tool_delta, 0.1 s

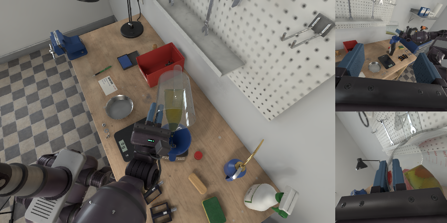R -45 400 204, 21 -29 93, 94 32 -12, 9. L -702 144 471, 98 7 -20, -19 -10 -98, 94. Camera 814, -3 90 44, 100 4 0

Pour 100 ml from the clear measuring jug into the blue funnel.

R501499500500500500491 L500500500
